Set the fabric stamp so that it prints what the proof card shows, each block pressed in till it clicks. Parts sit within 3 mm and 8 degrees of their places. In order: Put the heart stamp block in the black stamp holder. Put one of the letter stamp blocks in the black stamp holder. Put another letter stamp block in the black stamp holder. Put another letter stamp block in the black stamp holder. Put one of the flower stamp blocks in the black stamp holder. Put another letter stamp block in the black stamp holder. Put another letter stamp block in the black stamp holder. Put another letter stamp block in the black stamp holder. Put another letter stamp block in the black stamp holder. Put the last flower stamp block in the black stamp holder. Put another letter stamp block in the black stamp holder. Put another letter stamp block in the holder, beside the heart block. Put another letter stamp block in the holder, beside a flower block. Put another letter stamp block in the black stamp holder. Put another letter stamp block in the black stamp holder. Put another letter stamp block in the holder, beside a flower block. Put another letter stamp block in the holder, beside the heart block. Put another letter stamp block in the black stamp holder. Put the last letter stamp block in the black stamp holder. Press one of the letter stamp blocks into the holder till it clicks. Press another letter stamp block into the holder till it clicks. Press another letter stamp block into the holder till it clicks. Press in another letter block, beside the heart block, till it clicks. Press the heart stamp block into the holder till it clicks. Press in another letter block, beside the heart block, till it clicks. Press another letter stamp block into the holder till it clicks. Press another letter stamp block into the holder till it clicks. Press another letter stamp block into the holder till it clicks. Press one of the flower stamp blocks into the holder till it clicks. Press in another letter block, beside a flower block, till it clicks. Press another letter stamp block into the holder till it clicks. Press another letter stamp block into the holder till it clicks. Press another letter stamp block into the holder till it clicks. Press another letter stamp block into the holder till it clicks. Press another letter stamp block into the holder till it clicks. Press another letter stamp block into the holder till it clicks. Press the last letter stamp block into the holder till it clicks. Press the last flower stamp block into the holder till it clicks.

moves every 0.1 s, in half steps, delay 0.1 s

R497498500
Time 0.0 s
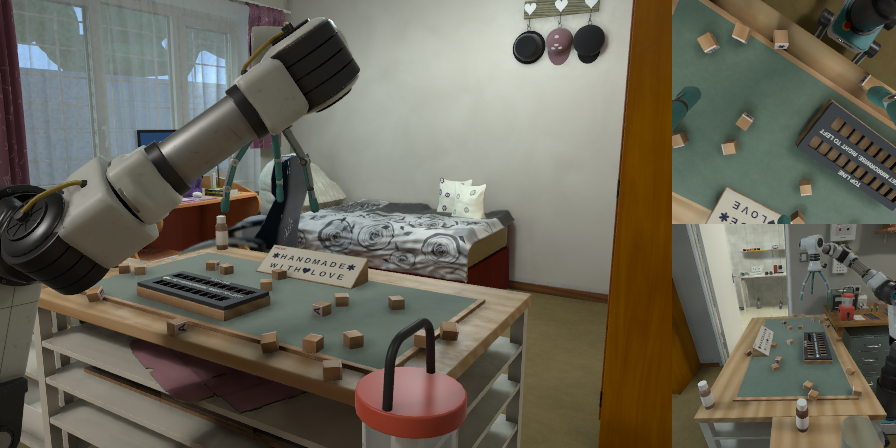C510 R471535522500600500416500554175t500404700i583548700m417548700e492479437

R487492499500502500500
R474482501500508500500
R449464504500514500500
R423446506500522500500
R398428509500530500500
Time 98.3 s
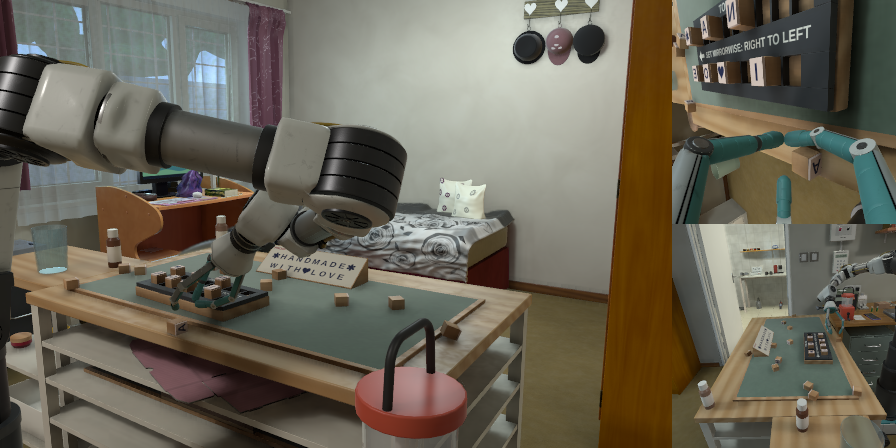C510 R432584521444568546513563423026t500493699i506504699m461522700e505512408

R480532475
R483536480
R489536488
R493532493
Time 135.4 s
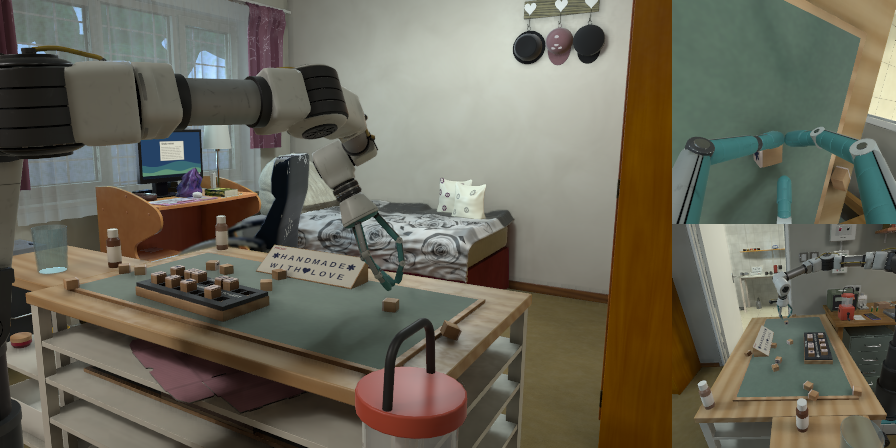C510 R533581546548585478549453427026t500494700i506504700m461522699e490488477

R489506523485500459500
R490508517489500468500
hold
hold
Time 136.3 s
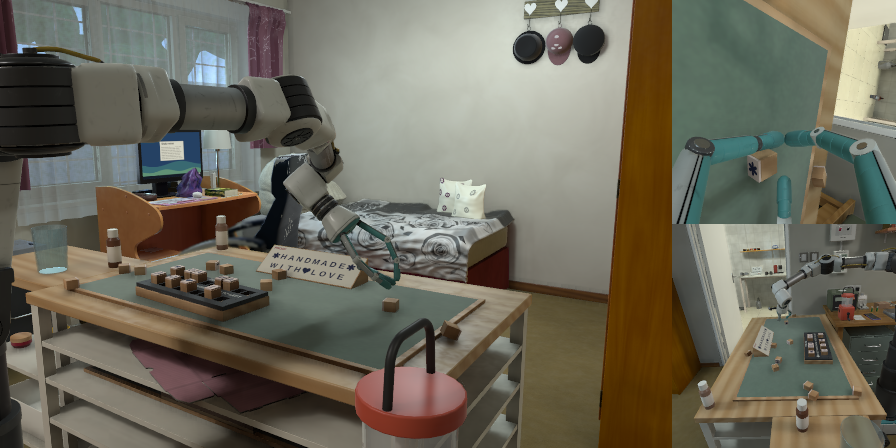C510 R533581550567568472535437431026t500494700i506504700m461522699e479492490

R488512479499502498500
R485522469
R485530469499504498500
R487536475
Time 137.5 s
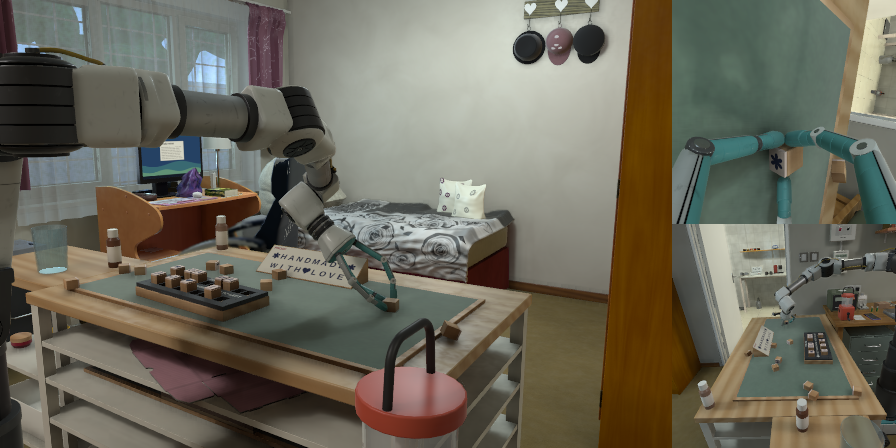C510 R530591544567568470534436431026t500494700i506504700m461522699e481496488

hold
Rm504497500
Rm502499501
Rm502499501
Rm502499501
Rm502499501
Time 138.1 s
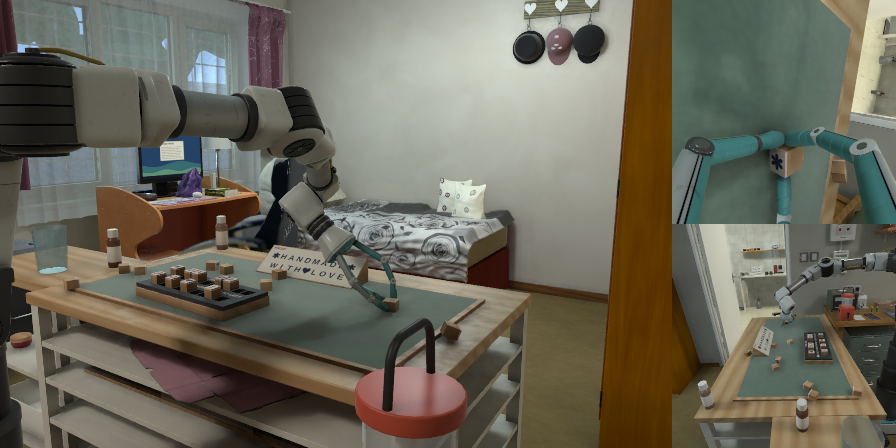C510 R530591544567568470534436431024t500494700i506504700m464521700e481496488

Rm502499501
Rm502499501
Rm503498501
Rm503498500
Rm504498500
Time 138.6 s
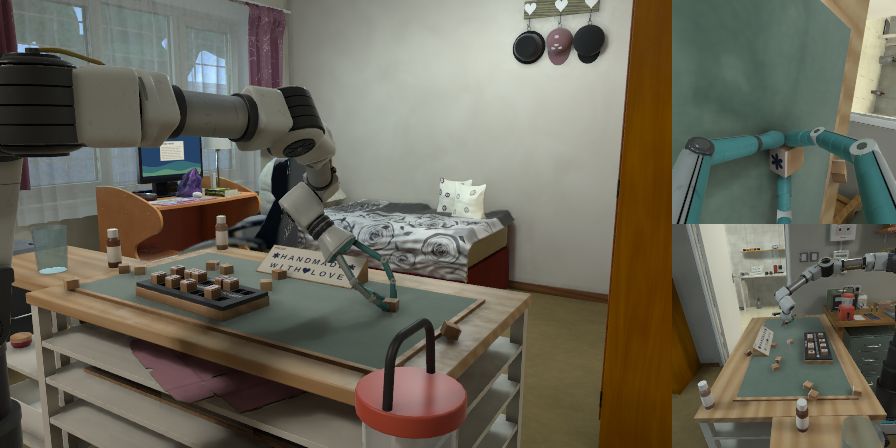C510 R530591544567568470534436431022t500494700i506504700m467519702e481496488

Rm504498500
Rm504498500
Ri499499500m504497500
Rt500500499i498498499
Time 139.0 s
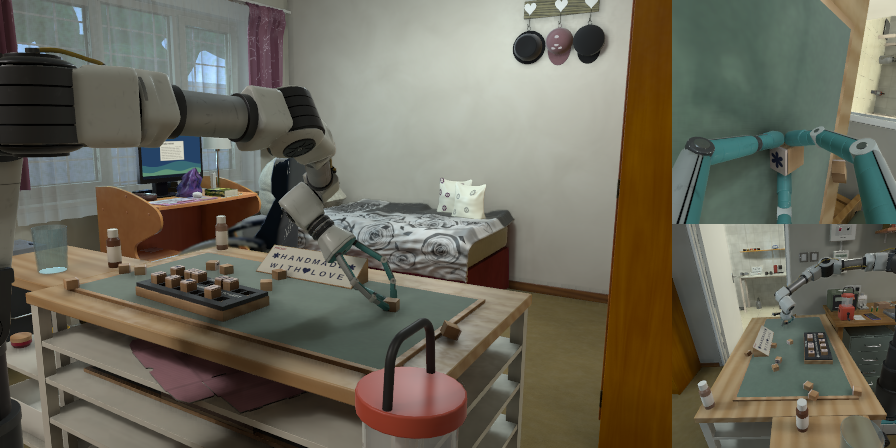C510 R530591544567568470534436431020t500493700i506504700m469518702e481496488

R496494498
R496480498501500502500
R494462499502500503500i497499499
R480440500507500510500t500502500i497500499
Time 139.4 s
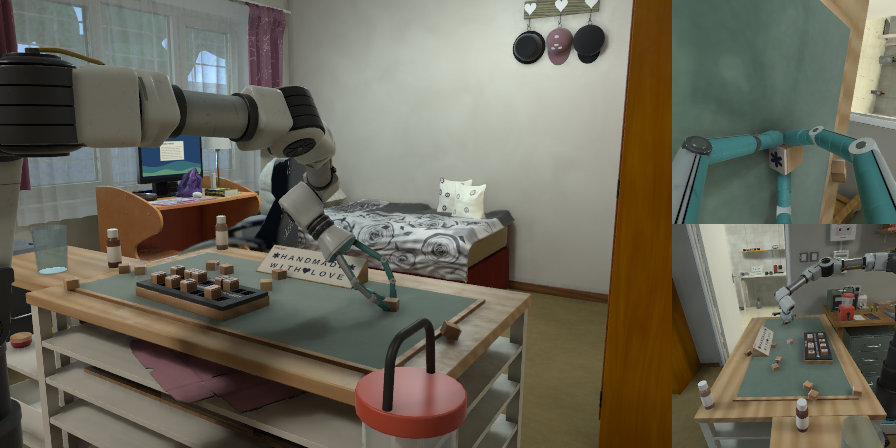C510 R530591544567568470534436431020t500492699i506502699m470517702e481496488

R460426499514500517500
R433424499523502528500
R413428498530502538500
R401440499535504546500
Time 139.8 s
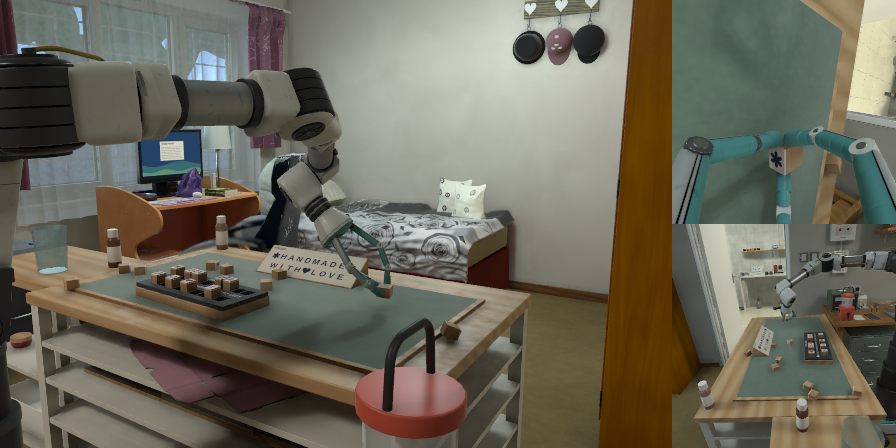C510 R526582544562574475538443427019t500493700i506503699m469517702e486488482

R398452499538504549500
R401462499537504552500
R406468499537504552500e546496410
R408474499537504552500
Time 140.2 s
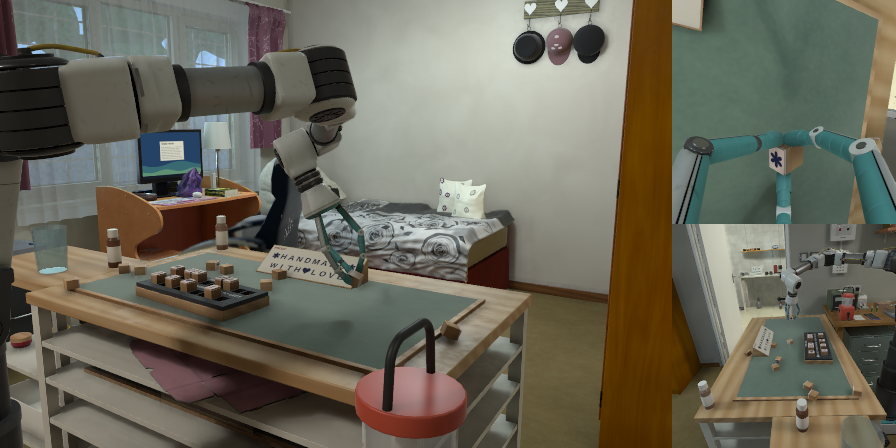C510 R509576545541591490548469418019t500493700i506503699m469517702e494482469

R410480498537506552500
R410484498536506553500
R409486496536506553500
R407490498534504554500
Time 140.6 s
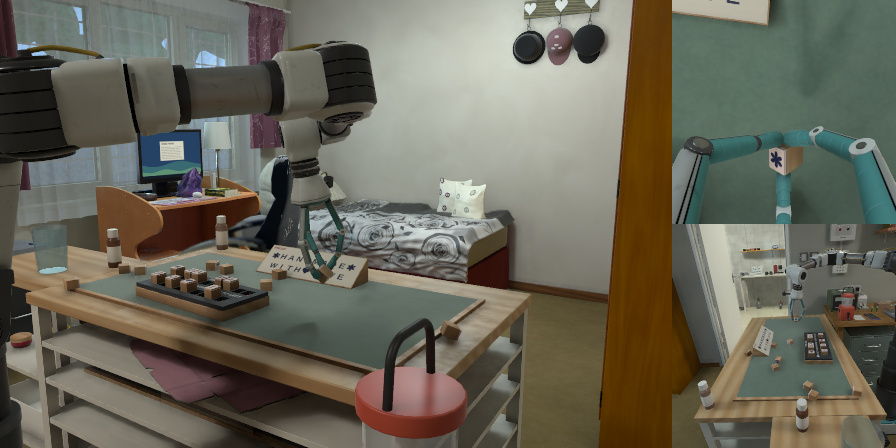C510 R494573546514599508550499414019t500493700i506503699m469517702e501483455

R403492498534504554500
R397494500534504554500
R392498501533504553500
R392502501529504548500
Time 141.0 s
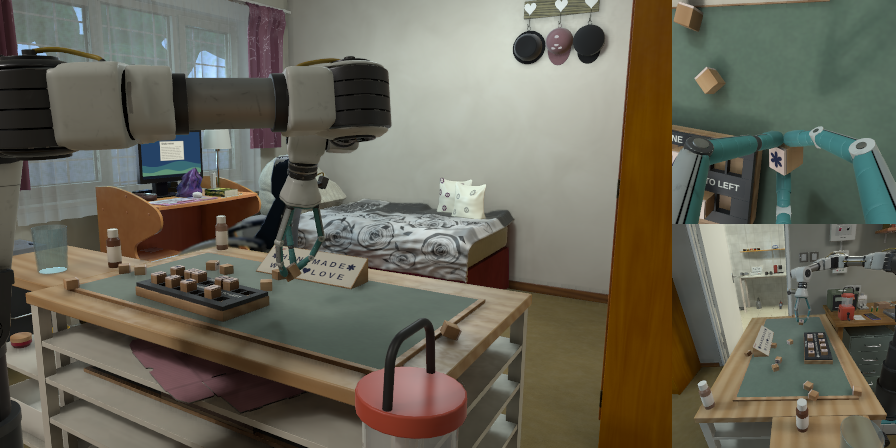C510 R477572547486596525544529415019t500493700i506503699m469517702e505491442

R397506500525504539500
R417514501518502529500
R440518501511502519500
R464516501
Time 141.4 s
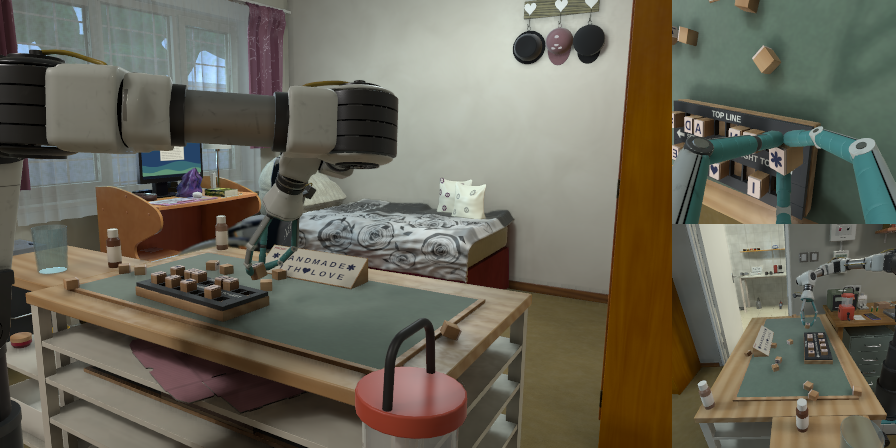C510 R461572548466586538534549420019t500493700i506503699m469517702e506499435

hold
hold
hold
hold
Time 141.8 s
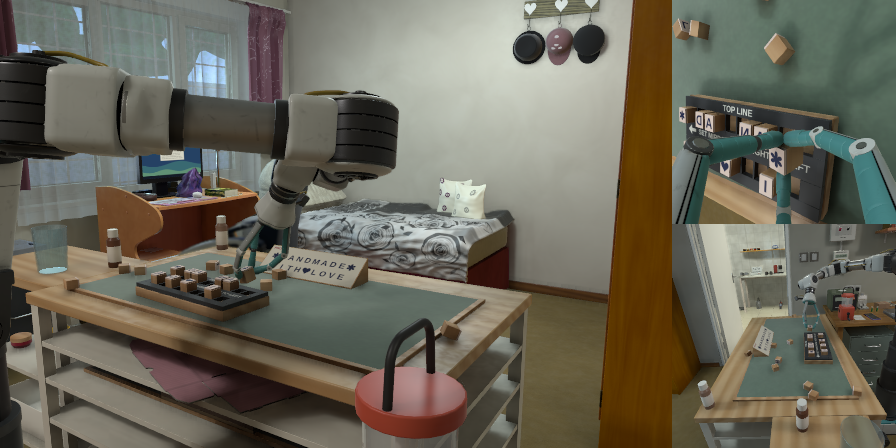C510 R456574548463583541531553421019t500493700i506503699m469517702e506501434

hold
hold
R497498500
R498500501
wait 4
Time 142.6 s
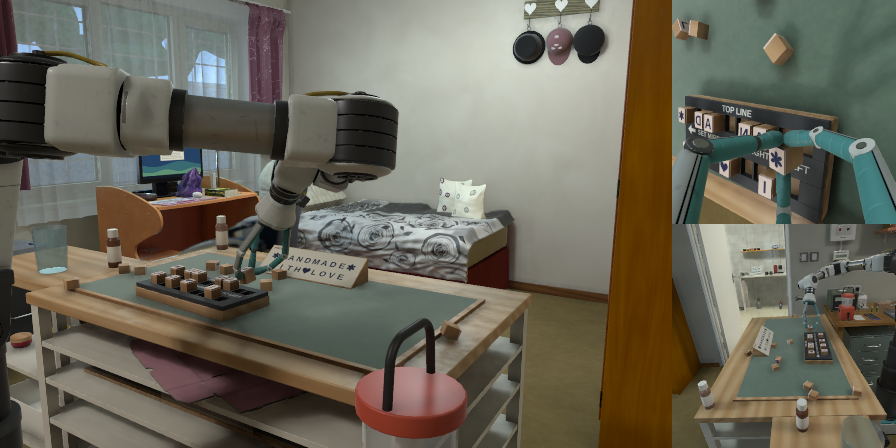C510 R456575548462583541531553421019t500493700i506503699m469517702e506501434

R496508498498496501500
R496518498498494504500e498510504
R497526500
R498528501
R497522500500498500500
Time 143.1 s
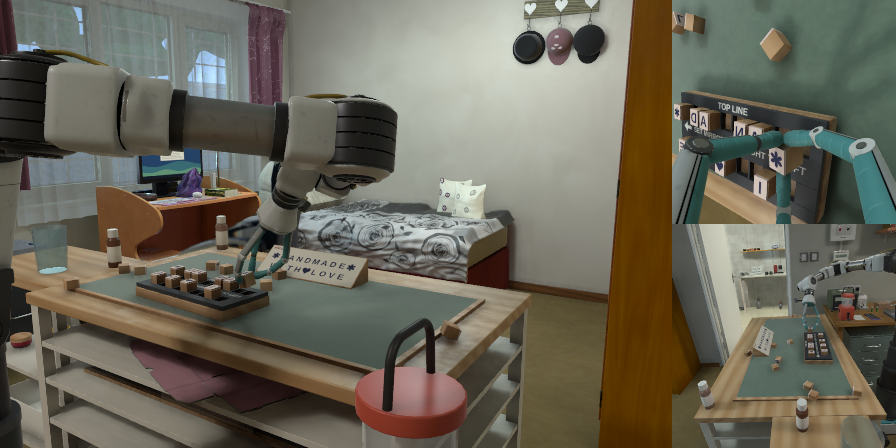C510 R456578548460583539532552421019t500493700i506503699m469517702e506502435

R496516501
R494508502
R492504503
R490502500
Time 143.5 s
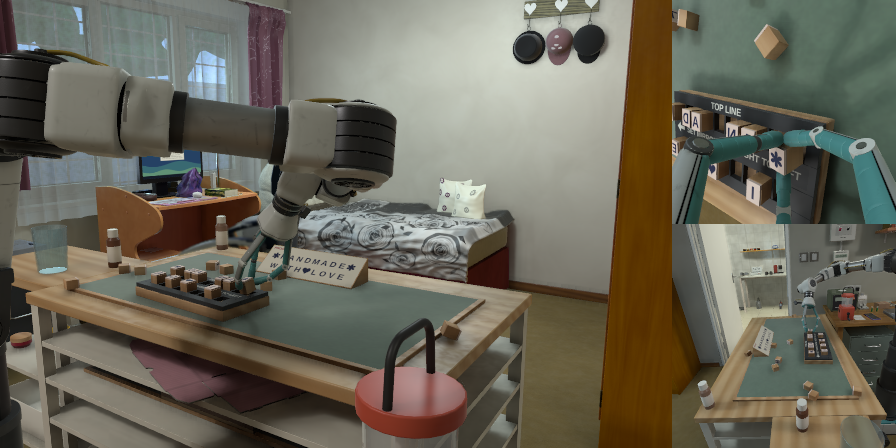C510 R456581548460583539533552421019t500493700i506503699m469517702e506504435

R492502496
R497506495499500513500
R505512497499500526500
R510518497501500539500
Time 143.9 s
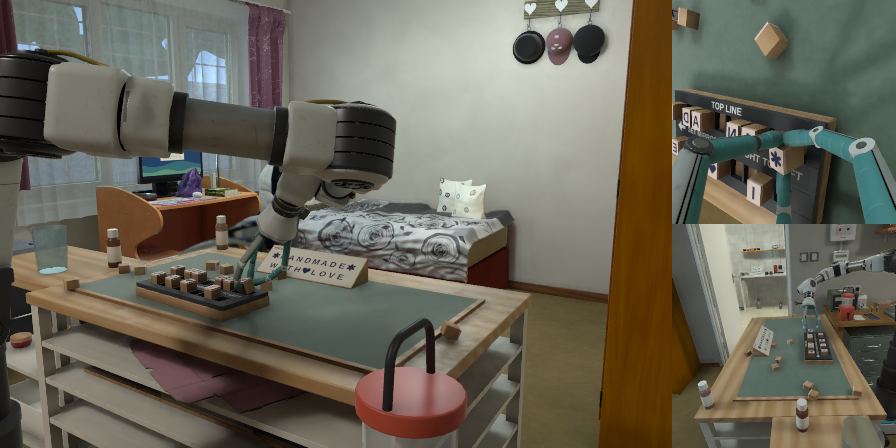C510 R456581548458582539531553421019t500493700i506502699m470517702e506504435

R513520498503500542500t500501500i500501501
R509516496504500534500t500502500i500502501
R503510498502500520500t500503499i499503501
Rt500504498i498503500
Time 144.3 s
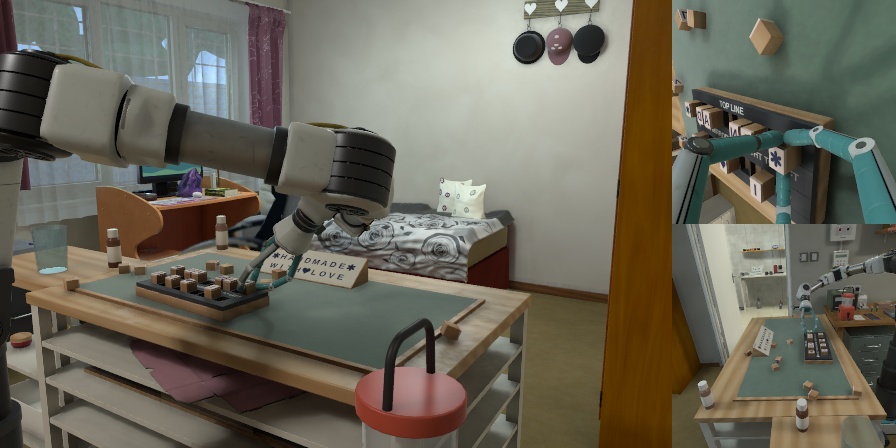C510 R457583548442572539520559421020t500493700i506503700m470517702e505512433

Rt500504498
Ri497502499
hold
Rt500496501i499499499m495503500
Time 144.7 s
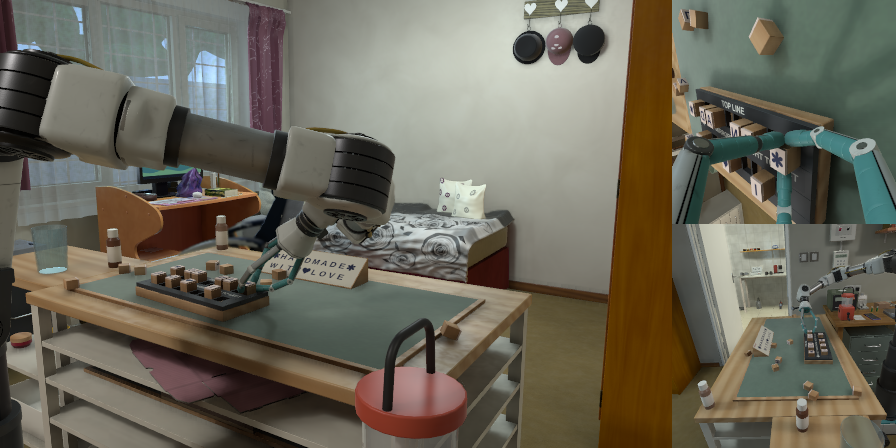C510 R457584548441570539519559422019t500494699i506504700m470518702e504514432

Rt500494502
Ri498498500m494503501
Rt500499500m495503500
Rt500502500i498501501
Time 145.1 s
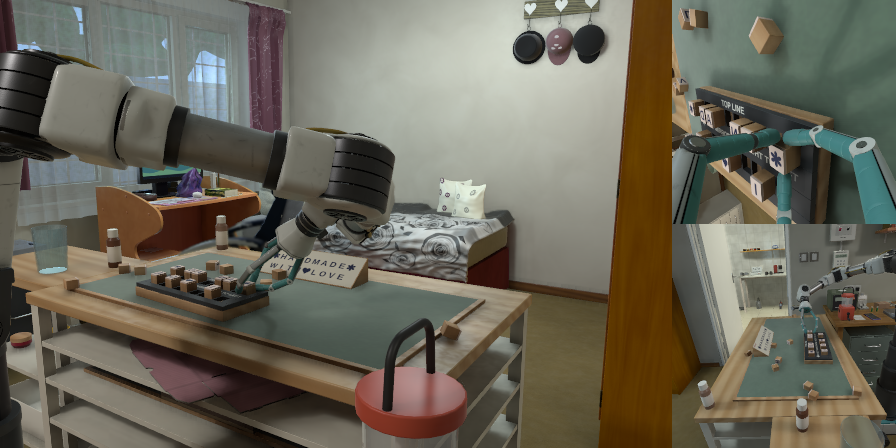C510 R457584548441570539519559422026t500489701i506502699m464521703e504514432

Rt500503499i497503500
hold
Ri498503499
Ri499503499
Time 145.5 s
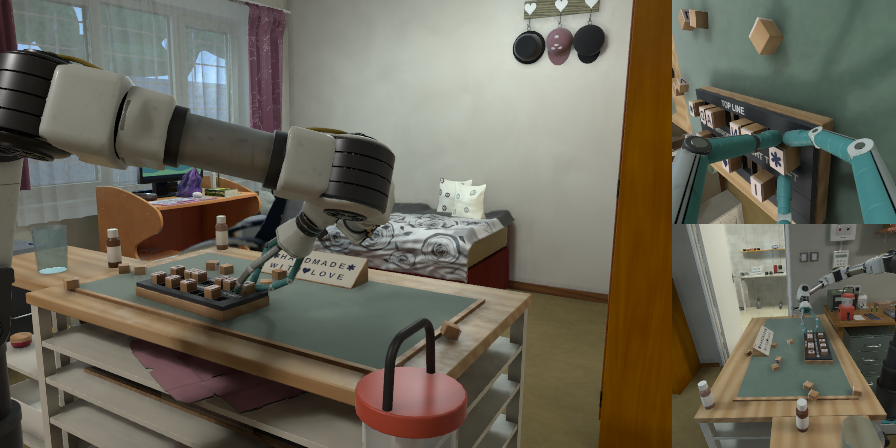C510 R457584548441570539519559422026t500492700i505503700m462522702e504514432

Ri500503499
hold
Ri499503500
Ri497502501
hold
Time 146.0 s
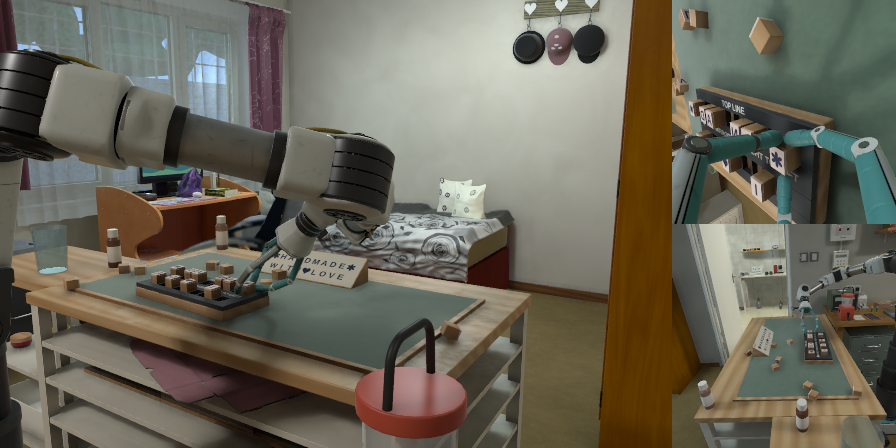C510 R457584548441570539519559422027t500492700i506504699m462522702e504514432

Ri497501501
R496496498i497501500
R497484500
R501468502i497501499
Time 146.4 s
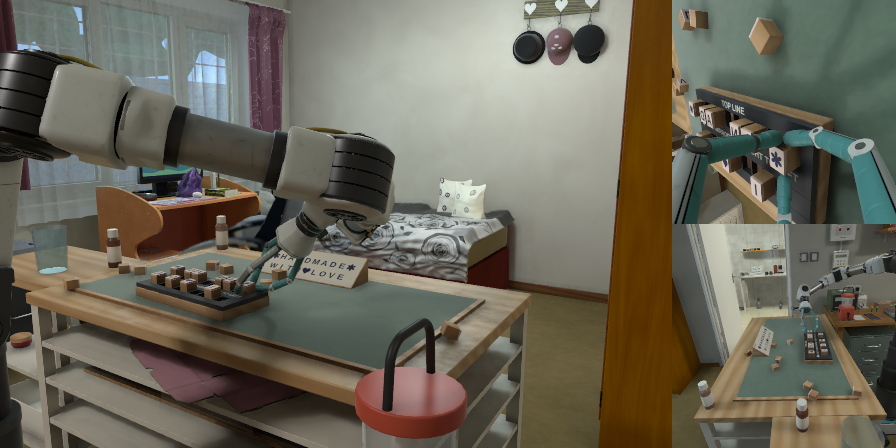C510 R457584548441570539519559422026t500492700i506503700m462522702e504514432

R524456495499498496500i498502499
R550452484499494491500i500502499
R587460470498490484500i501500500
R613470458498486480500t500501500i502499500m499500499e508464477
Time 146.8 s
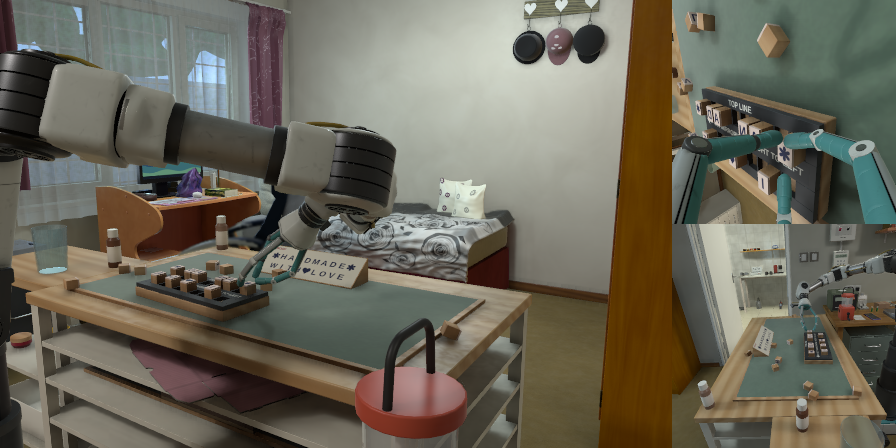C510 R460579548441571538520559422026t500492700i504505699m462522702e505511432

R630478451496482474500i501498500m498501499e507464483
R636484449495478469500t500501500m498501499e506466491
R639488450494474467500t500501500m498501499e504466502
R639492450492472464500
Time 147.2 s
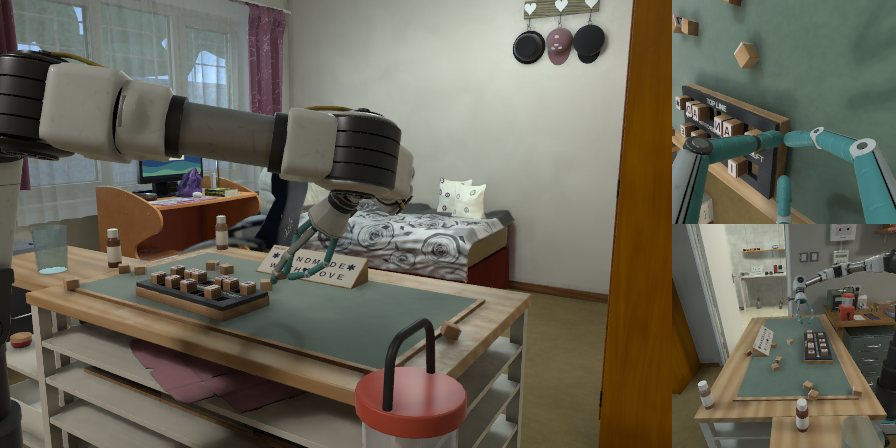C510 R479575541448579533534554423027t500493700i505504699m460523701e506506429

R639492450492468464500m500500499
R639494450490468463500
R639498450489466464500m501499499
R636500449486466463500m501499499
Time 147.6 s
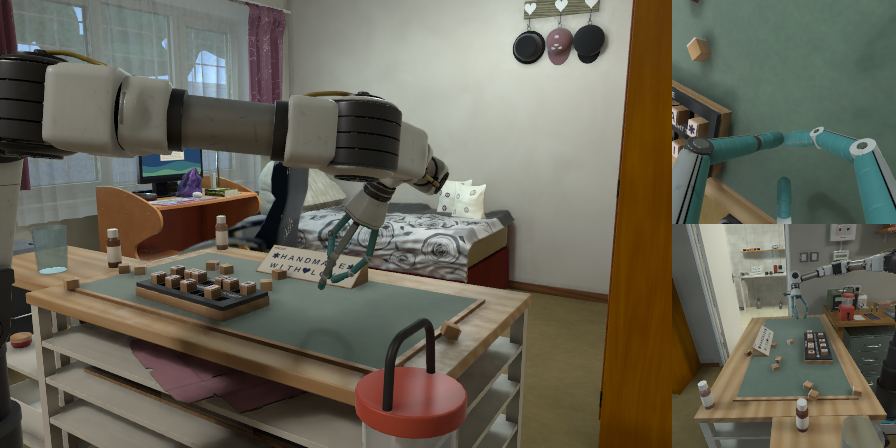C510 R502575533459588522555544429027t500493700i505504699m460523700e507501431

R636504449486466466500m501499499
R636506449485468469500
R636510449486470470500
R634512451486472473500
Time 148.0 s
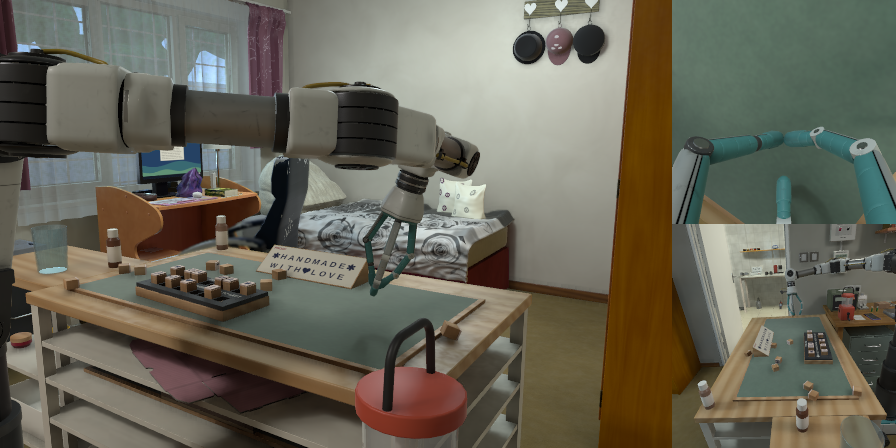C510 R525577524472596510574528438026t500493700i505504699m461522699e506498436

R627516454488476477500
R613520456489480481500
R589522466492484486500
R563520472
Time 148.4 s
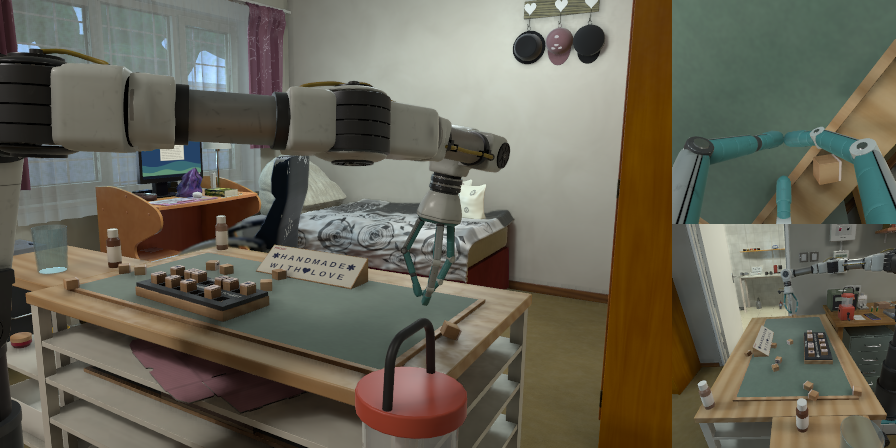C510 R547580517483599501584515448026t500493700i505504699m461522699e505498445

R534512483497494495500
hold
hold
hold
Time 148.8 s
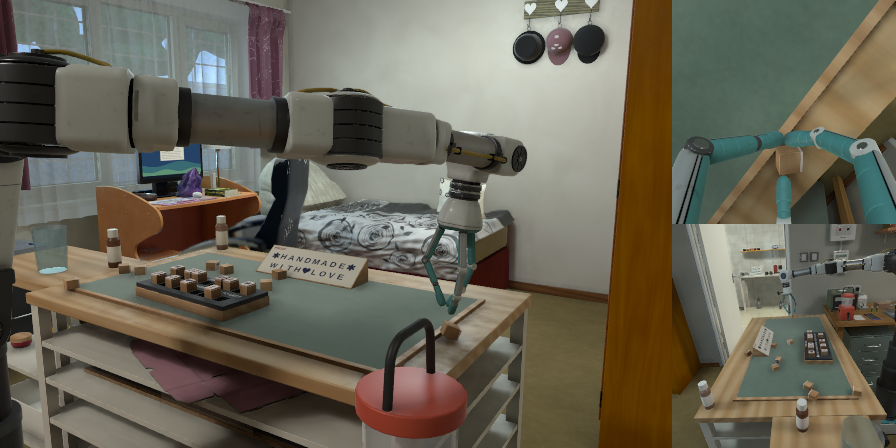C510 R556583514487599498587511452026t500493700i505504699m461522699e503499450

hold
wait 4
R493494497
hold
hold
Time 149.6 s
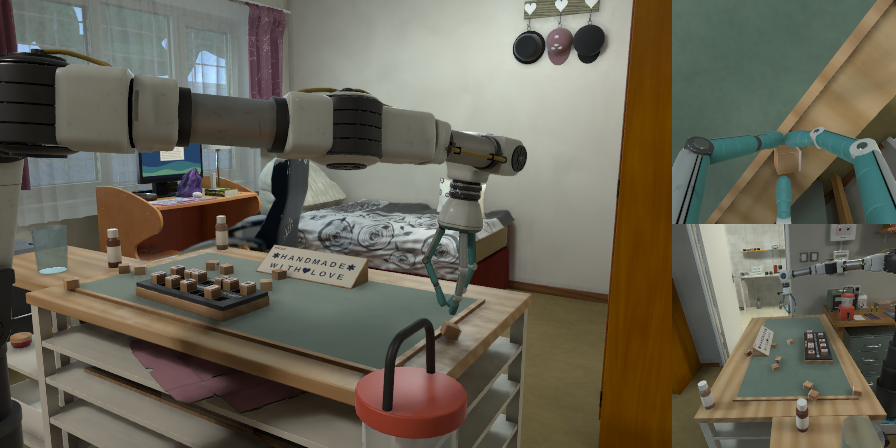C510 R556583514487599498587510452026t500493700i505504699m461522699e503499450

hold
hold
R496504488502502499500
R495510476504504499500
R496522466
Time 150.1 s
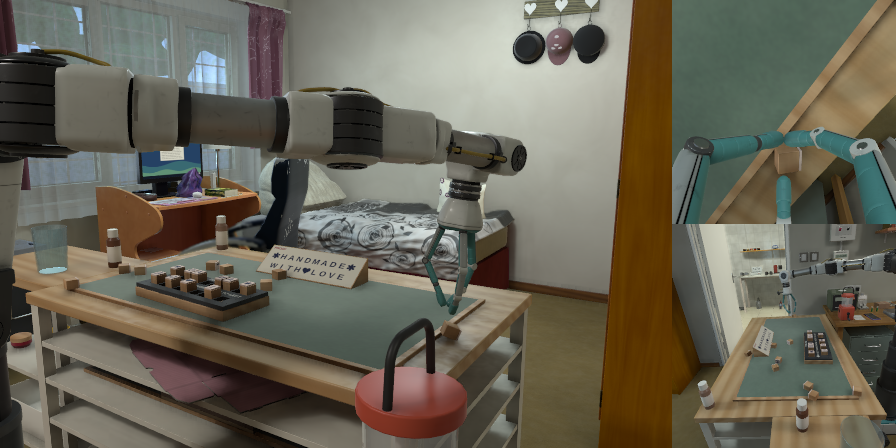C510 R556583513487599498587510451026t500493700i505504699m461522699e503499450

R497528465507506500500
R496534474
R496534483
R496530491
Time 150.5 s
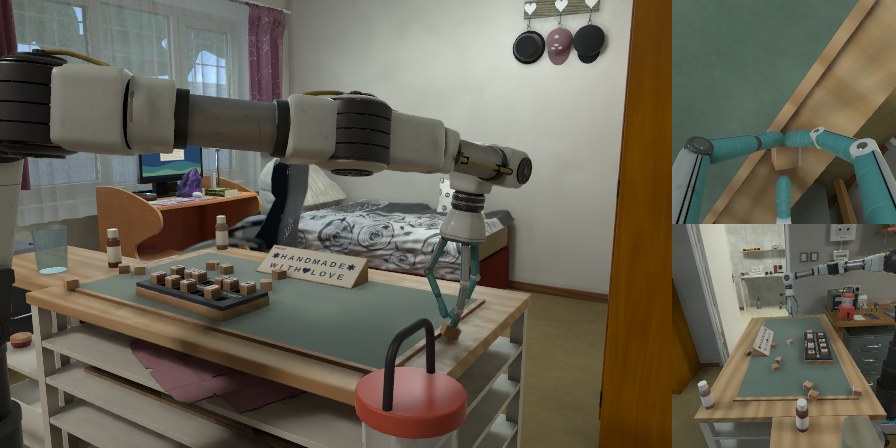C510 R556588509487599501586511449026t500493700i505504699m461522699e505501442

R494526495500500500500
R495516496
hold
hold
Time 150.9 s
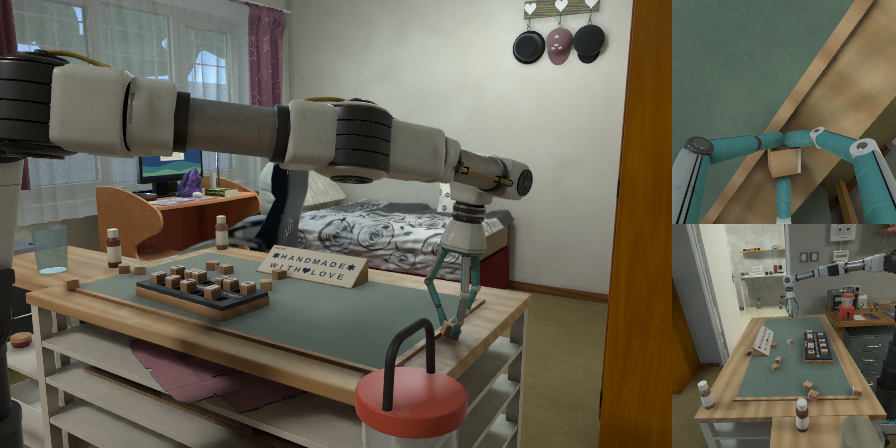C510 R556592508487599501585512449026t500493700i505504699m461522699e505503441

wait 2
Rm503499501
Rm502499501
Rm502499501
Rm502499501
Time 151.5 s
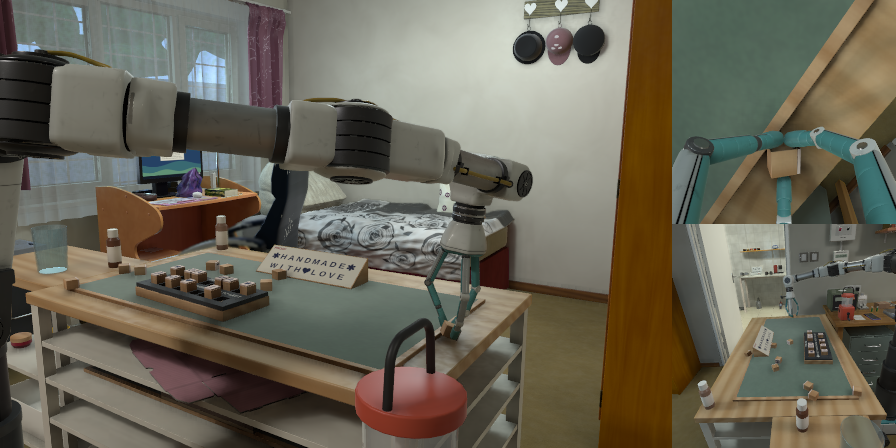C510 R556592508487599501585512449024t500493700i505504699m463521700e505503441

hold
Rm502499501
Rm502499501
Rm503498501
Rm503498500
Rm504498500
Rm504498500
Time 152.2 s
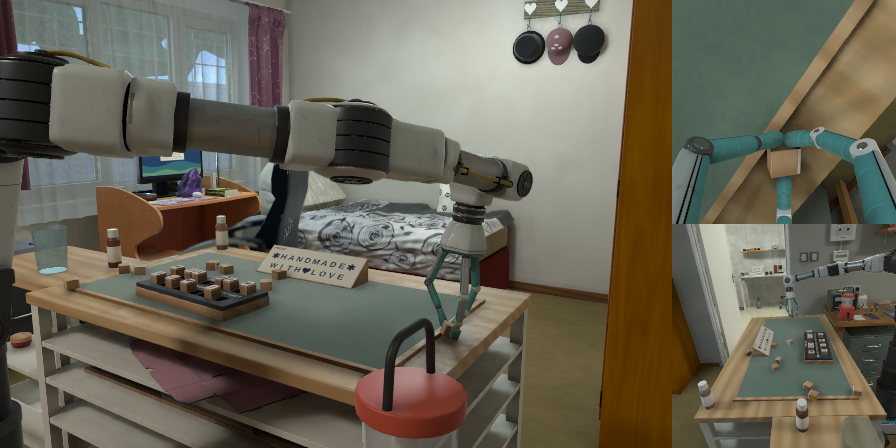C510 R556592508487599501585512449021t500493700i505504699m468519702e505503441

hold
Rm504498500
Ri500499501
R494494499t500502500i499499501
R494480499t500502499i498499500
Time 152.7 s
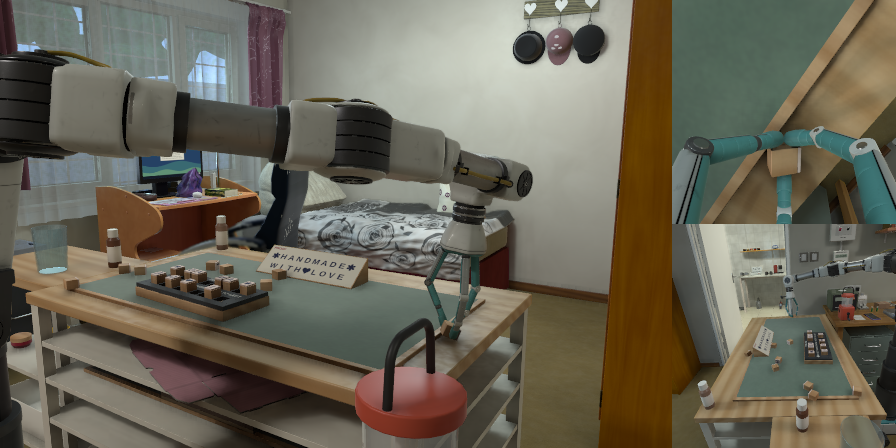C510 R556592508487599501585512449020t500493700i506503700m469518702e505503441

R493466500499504498500t500503498
R485454506494520495500t500502499i498500499
R472452513486542490500e501468502
R456462521477570482500e500462510
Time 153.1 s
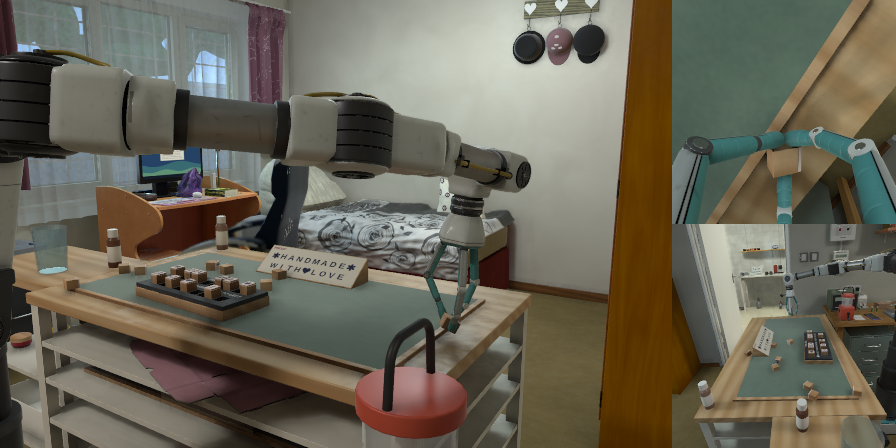C510 R555588508489599500583510445019t500494699i506503700m469518702e505501440

R444474528471594474500
R436488534471612467500
R432500536472618461500
R437514533476610460500
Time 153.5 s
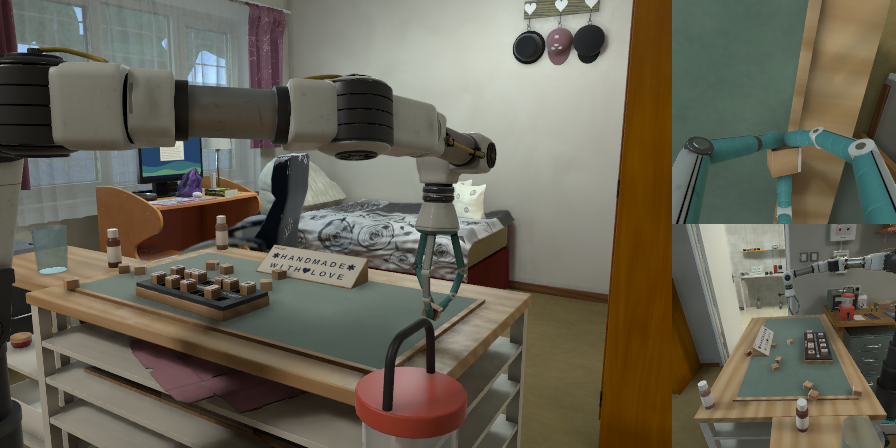C510 R548585512500599489548491413019t500494699i506503700m469518702e505495442

R447524528482592464500
R463534517489564474500
R477536509496536483500
R488528501499518491500
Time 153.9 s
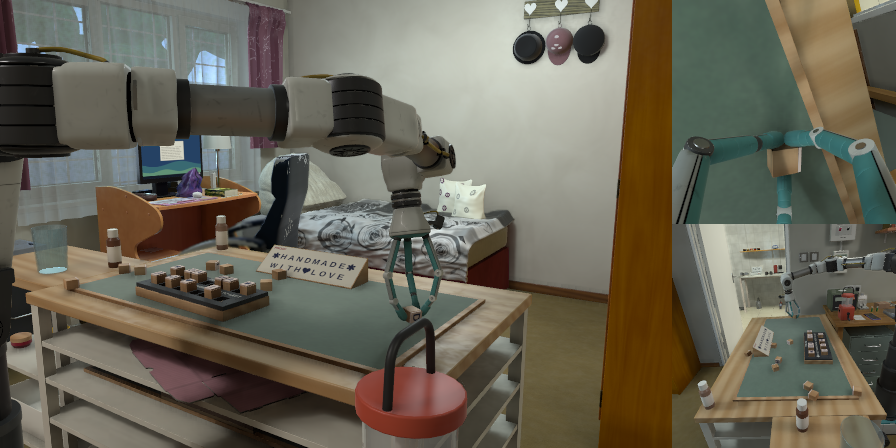C510 R541588515510597477500477403019t500494699i506503700m469518702e503494450

R494516499
hold
hold
hold
Rt500499500i500500499m495503500
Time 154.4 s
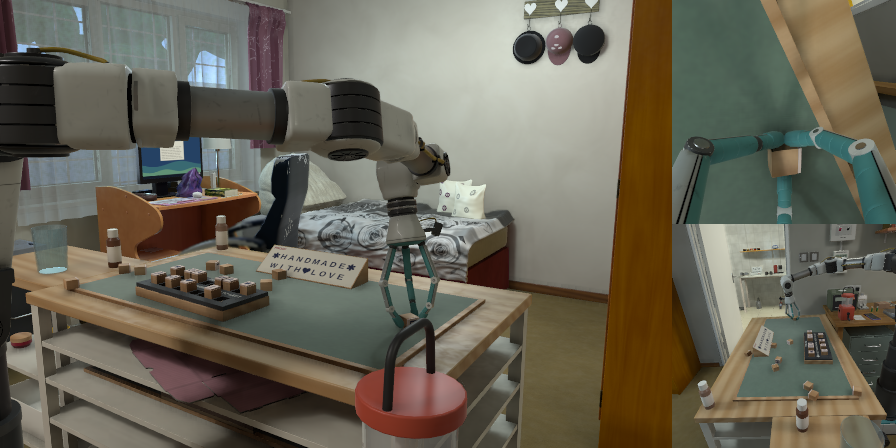C510 R541592515511597477495477403019t500494699i506503700m469518702e503496451

Ri500499499
Rm494503500
Rt500501500
Rm498501499
Rm498501499
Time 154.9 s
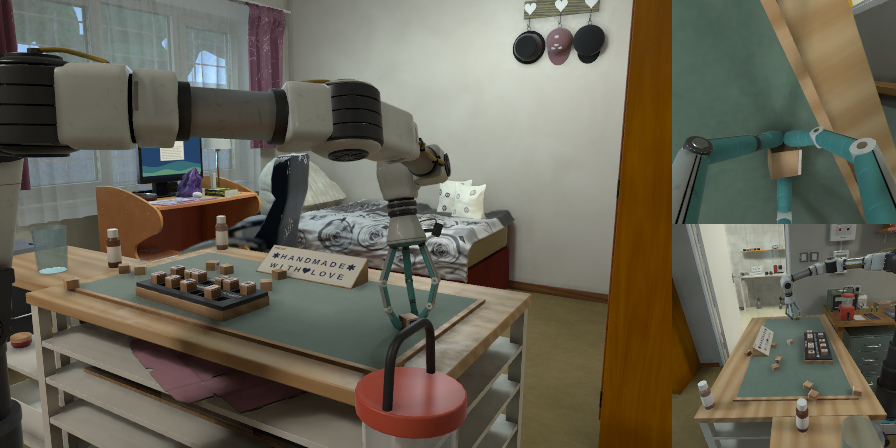C510 R541592515511597477495477403025t500493700i506503699m463522702e503496451

Rm498501499
Rm498501499
hold
Rm499500499
Rm500500499
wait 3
R498482501
R501468502501500502500
R503458500511500505500
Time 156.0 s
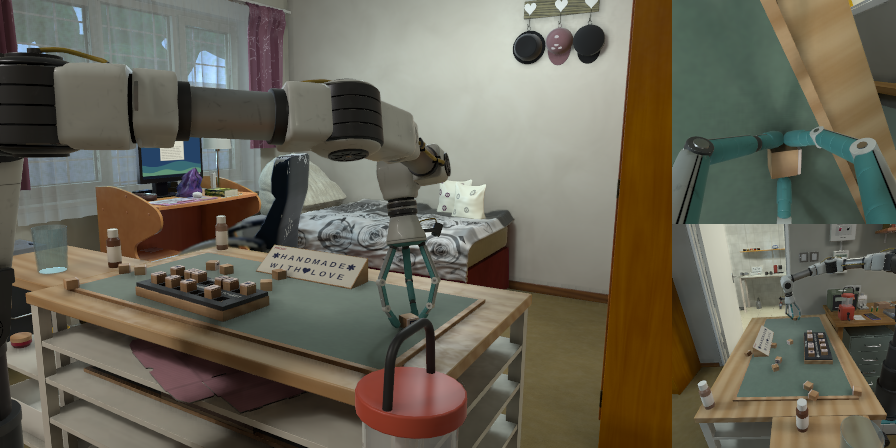C510 R541592515511597477495477403026t500493700i506503699m461523700e503496451

R504458495523500511500
R503464490534500517500
R505468487544500523500
R508474487549500524500
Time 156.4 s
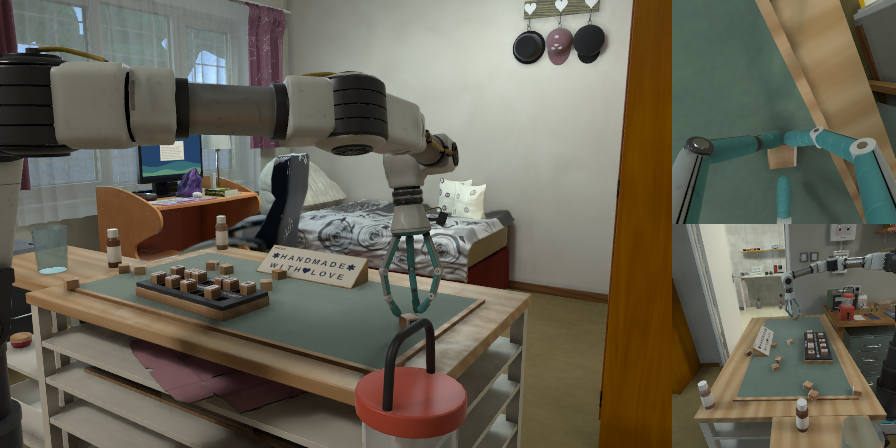C510 R541586516507599485496485401026t500493700i506503699m461523700e505494445

R509478489553500526500
R512480489553500526500
R512482489553502526500
R515486490553502526500
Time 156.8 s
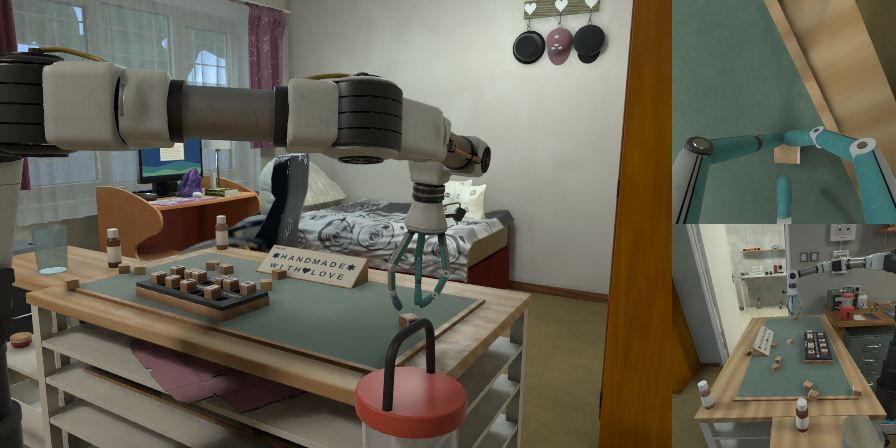C510 R542583516493599511496511401026t500493700i506503699m461523700e507496428

R516490488553502526500
R519492489553500526500
R520496490553500526500
R522500489552502524500
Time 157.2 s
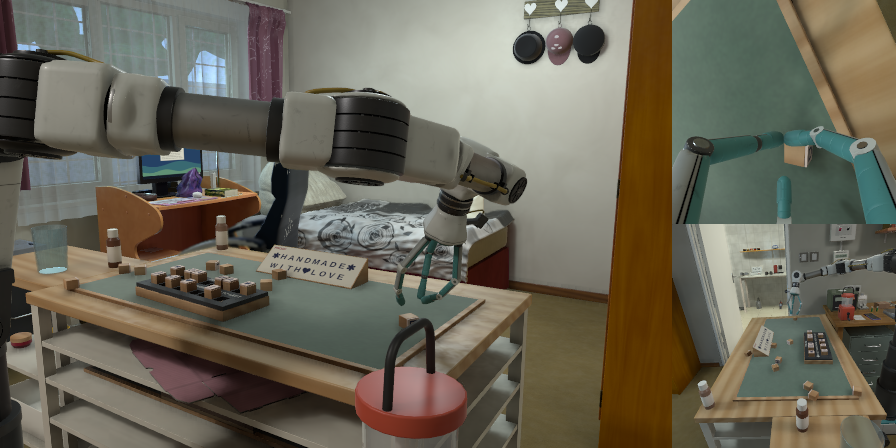C510 R544581516479590538492537407026t500493700i506503699m461523700e507502416

R520506490548502522500
R519508492540502518500
R512508496529502513500
R506504498517500507500
